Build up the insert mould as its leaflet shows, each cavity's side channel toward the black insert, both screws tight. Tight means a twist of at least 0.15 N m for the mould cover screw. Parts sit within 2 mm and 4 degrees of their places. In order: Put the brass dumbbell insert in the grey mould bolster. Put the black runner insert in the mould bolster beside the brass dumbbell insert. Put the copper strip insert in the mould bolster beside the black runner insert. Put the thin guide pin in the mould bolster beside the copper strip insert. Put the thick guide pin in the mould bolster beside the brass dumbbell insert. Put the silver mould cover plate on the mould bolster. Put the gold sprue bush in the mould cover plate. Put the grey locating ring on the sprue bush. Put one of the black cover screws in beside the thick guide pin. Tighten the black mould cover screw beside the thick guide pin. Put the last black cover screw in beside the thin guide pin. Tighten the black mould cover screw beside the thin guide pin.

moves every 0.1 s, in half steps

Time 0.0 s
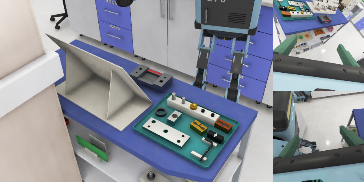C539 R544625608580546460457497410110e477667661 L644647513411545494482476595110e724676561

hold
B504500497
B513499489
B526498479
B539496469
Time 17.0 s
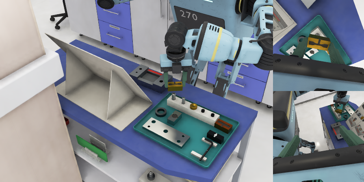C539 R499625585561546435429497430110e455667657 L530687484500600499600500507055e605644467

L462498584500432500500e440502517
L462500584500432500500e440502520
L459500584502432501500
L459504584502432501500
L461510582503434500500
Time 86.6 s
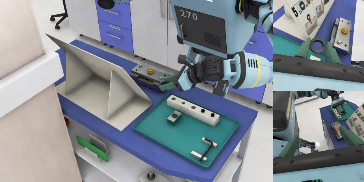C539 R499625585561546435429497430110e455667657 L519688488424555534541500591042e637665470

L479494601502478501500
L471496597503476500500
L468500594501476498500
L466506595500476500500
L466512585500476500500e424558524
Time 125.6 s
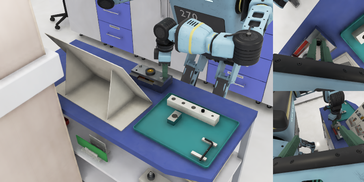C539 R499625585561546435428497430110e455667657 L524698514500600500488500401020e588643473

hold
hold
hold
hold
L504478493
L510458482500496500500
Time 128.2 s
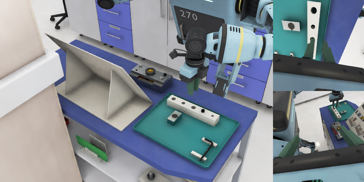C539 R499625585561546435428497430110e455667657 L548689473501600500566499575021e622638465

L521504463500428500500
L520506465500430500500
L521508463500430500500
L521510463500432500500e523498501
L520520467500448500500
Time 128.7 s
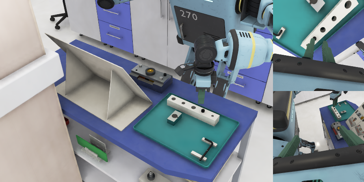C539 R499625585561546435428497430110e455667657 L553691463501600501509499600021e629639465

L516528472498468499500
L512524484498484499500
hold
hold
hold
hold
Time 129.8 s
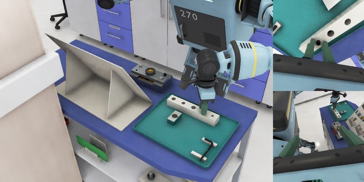C539 R499625585561546435428497430110e455667657 L555702461501600502498498600021e631643465

hold
hold
L500500500500500500479
hold
hold
hold
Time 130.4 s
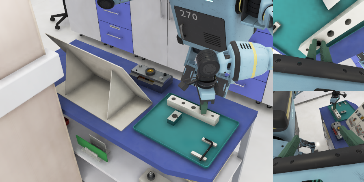C539 R499625585561546435428497430110e455667657 L555702461501600502499498600011e631644465

hold
hold
L498474499
L495446503500498500500
L475432526500488500500
L453436552500474500500
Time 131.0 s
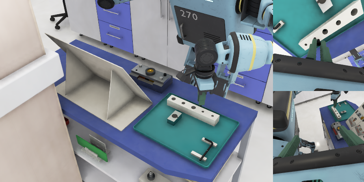C539 R499625585561546435428497430110e455667657 L552691464501600502492498600011e629640465

L437454567500454500500e438474499
L430474574500436500500
L430490577500428500500
L430494577500426503500
L429498576500426503500
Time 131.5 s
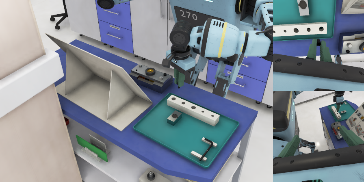C539 R499625585561546436429497430110e455667657 L533686484500600501437499577011e610636466

L429500576500426500500
L429502576500426500500
L429500576500426500500e417490531
L430500577502426501500e418488537
L430500577500426500500
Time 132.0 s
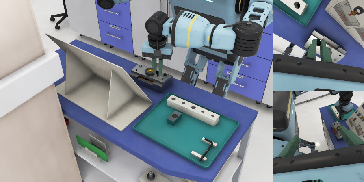C539 R499625585561546435428497430110e455667657 L515686503500600501403500526011e586635474

L430502574500426500500
L430504574499428502500
L430510574499432502500
L434514573502440501500
L451524553502462501500
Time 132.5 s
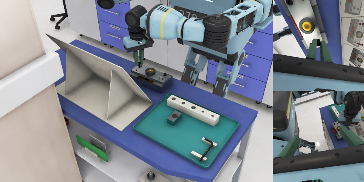C539 R499625585561546435428497430110e455667657 L495688525500600500408500460011e565635489

L471530530500484500500
L487522512
L497508503
hold
hold
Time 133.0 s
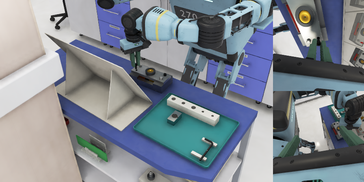C539 R499625585561546435428497430110e455667657 L493692527500600500410500456011e561637493

hold
L503502497502498501500
L504506495
L504510495
L503510500
L502510501
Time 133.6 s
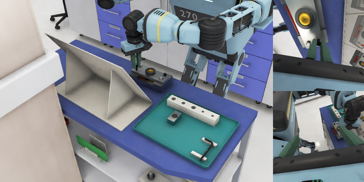C539 R499625585561546435428497430110e455667657 L493694526500600500410500456011e562638492

L500512500
L500512500
L500512500
L500510500
hold
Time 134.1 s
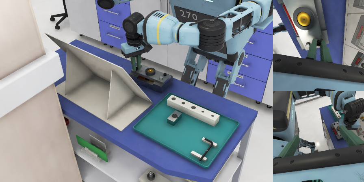C539 R499625585561546435428497430110e455667657 L493696527499600500410500456011e562640492

hold
L500504500498548499500
L500504500497594500500
L501504498497614500500
L501504498497616500500
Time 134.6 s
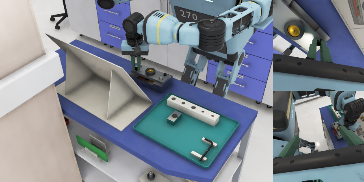C539 R499625585561546435428497430110e455667657 L493697527500600500402499519011e562640492

L503504500498616499500
L503504500498614499500
L503504500498616499500
L503504500497616500500
L503504500497616500500
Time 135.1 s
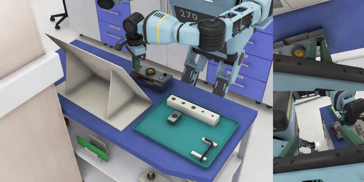C539 R499625585561546435428497430110e455667657 L493697527499600500469500595011e562640492

L503504500498616499500
L501504498498616499500
L501504498498616499500
L501504498496614499500
L501504498496616499500
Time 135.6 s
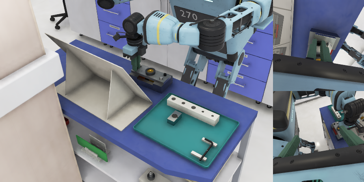C539 R499625585561546435428497430110e455667657 L493697527499600500568500574011e562640492

L501502498497616500500
L501502498498616499500
L501502498497616500500
L501502498497616500500
L501502498498612499500
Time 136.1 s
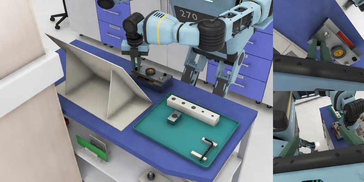C539 R499625585561546435428497430110e455667657 L493697527499600500597501475011e562640492

L501502498498614499500
L501502498497614500500
L501502498497614500500
L501502498497614500500
L501502498498614499500
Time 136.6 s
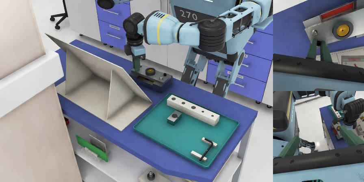C539 R499625585561546435428497430110e455667657 L493697527499600501526501403011e562640492

L501502498498612499515
L501502498497576500506
L500500500497530500500
hold
L499498502500500500500
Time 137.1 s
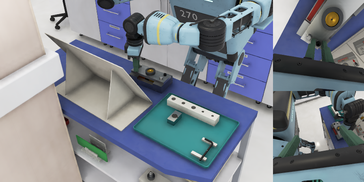C539 R499625585561546435428497430110e455667657 L493697527500600500481500402017e562640492

hold
hold
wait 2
L500500500500454500500
L500500500500408500500
L500500500503390500500
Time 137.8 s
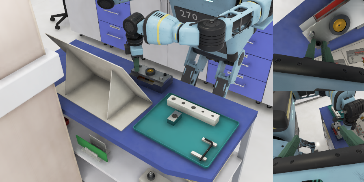C539 R499625585561546435428497430110e455667657 L493697527500600500524500403017e562640492

L500502500503388500500
L500502500503388500500
L500500500500390500500
L500498500500388500500
L500500500502388501500e500494500
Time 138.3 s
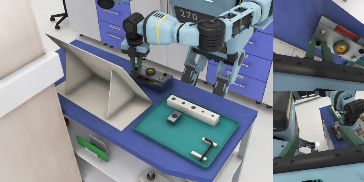C539 R499625585561546435428497430110e455667657 L493697527500600500596500472017e562640492

L500500500502388501500
L500500500502390501500
L500500500503388500500
L500500500503388500500
L500500500502388501500
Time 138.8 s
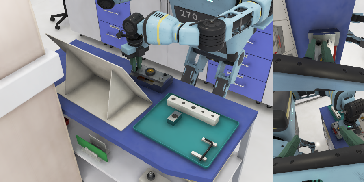C539 R499625585561546435429497430110e455667657 L493697527500600500573500569017e562640492

L500500500500390500500
L500500500501388498500
L500500500503388500500
L500500500502390501500
L500500500500390500500e500494500
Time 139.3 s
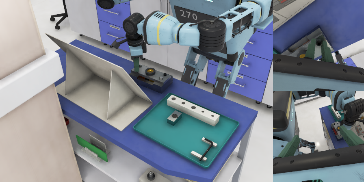C539 R499625585561546435428497430110e455667657 L493697526500600500478500598017e562640492

L500500500500388500500
L500500500502388501500
L500500500502388501500
L500500500503388500500
L500500500503388500500
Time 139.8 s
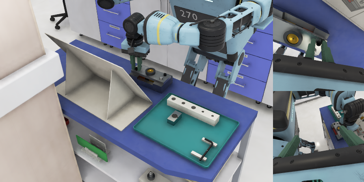C539 R499625585561546435428497430110e455667657 L493697527499600500405499531017e562640492

L500500500501388498500
L500500500501388498500
L500500500500396500483
L501500498500436500500
L500500500500476500500
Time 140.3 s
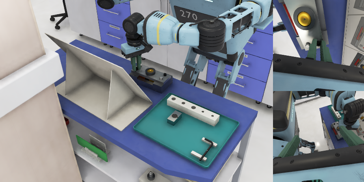C539 R499625585561546435428497430110e455667657 L493697526500600500412500452011e562640492

hold
hold
hold
L500500500500548500500
L500500500500594500500
L500500500498610499500
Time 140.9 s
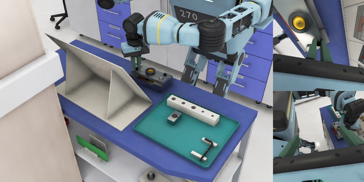C539 R499625585561546435428497430110e455667657 L493697526500600500404500474011e562640492

L501500498497610500500
L501500498497612500500
L503500500498612499500
L503500500498612499500
L503500500498612499500
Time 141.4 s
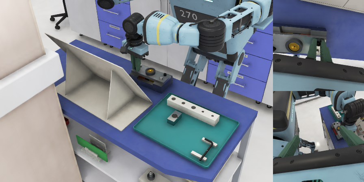C539 R498625585561546435428497430110e455667657 L493697527500600500435500576011e562640492

L503500500498612499500
L503500500497612500500
L501500498497612500500
L503500497498612499500
L503500497498612499500
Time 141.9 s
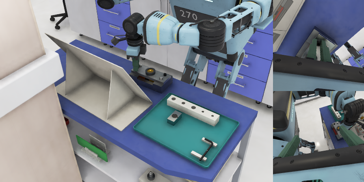C539 R499625585561546435428497430110e455667657 L493697527499600501534500594011e562640492

L503500497497610500500
L503500497497610500500
L503500497496612499500
L503500497496612499500
L503500497497612500500
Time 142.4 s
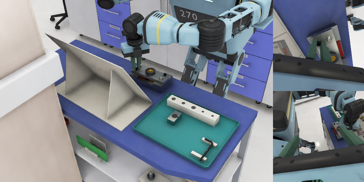C539 R499625585561546435428497430110e455667657 L493697527500600500596500529011e562640492

L503500497497612500500
L501500496497612500500
L501500496497610500500
L500500497497610500500
L500500497497612500500
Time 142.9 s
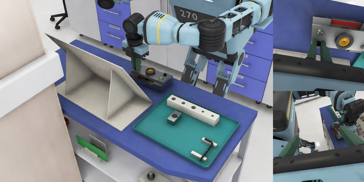C539 R499625585561546435428497430110e455667657 L493697527500600500566501425011e562640492

L500500497497612500500
L500500497497612500500
L500500497497604500514
L500500497497566500506
hold
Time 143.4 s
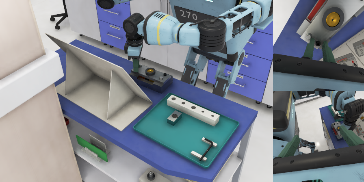C539 R499625585561546435428497430110e455667657 L493697526499600500482500402018e562640492

hold
hold
hold
L500500500501454498500
L500500500503408500500
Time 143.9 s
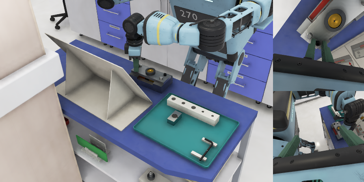C539 R499625585561546435428497430110e455667657 L493697526500600500503500400017e562640492

L500500500502388501500
L500500500500386500500
L502500501501386498500
L500500503503388500500
L500500500502388501500e501494498
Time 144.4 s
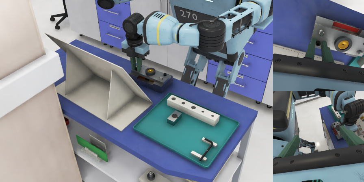C539 R499625585561546435428497430110e455667657 L493697527500600500588500453017e562641492

L500500500502386501500
L500500500502386501500
L500500500503388500500
L498500499501388498500
L500500500500386500500
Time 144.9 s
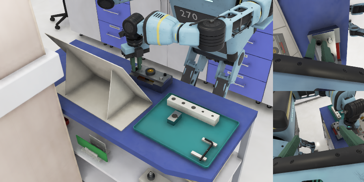C539 R499625585561546435428497430110e455667657 L493697526500600500584500554017e562640492

L500500500502388501500
L500500500502388501500
L500500500502386501500
L500500500500388500500
L500500500503388500500
